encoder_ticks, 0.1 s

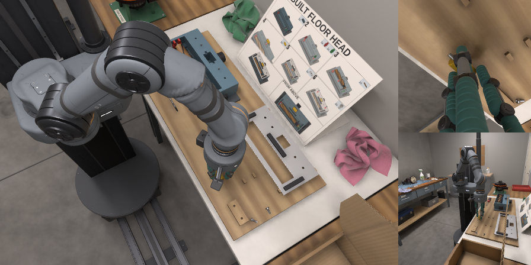R joints -13 -40 37 111 -10 38 -137, 425 321 53, 0 0 -100, -1 100 0, 34. Torso joints 791. Base. Camera 652 127 894, -39 22 -89, 49 87 0
1898,1591,2468,3308,1940,2476,490,34,791,0,0,2048

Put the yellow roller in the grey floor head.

1865,1567,2411,3328,1928,2522,527,24,791,0,0,2048
